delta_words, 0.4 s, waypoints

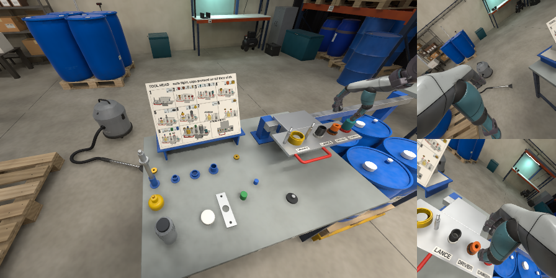R 580 371 551, 4 100 -1, -28 2 96, 51, tips 22 22 153, 33 93 155, 9 93 155. L -648 213 267, 0 100 1, 25 1 -97, 119, tips 21 14 152, 30 -130 154, 6 -130 154. Base. Head -14 44. Camera 647, 0 69 72, 100 0 0

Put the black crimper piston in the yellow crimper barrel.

R up 6 away 1 tipaway 0t499500500i500500500m500500500 L right 0t500500500 B500500500
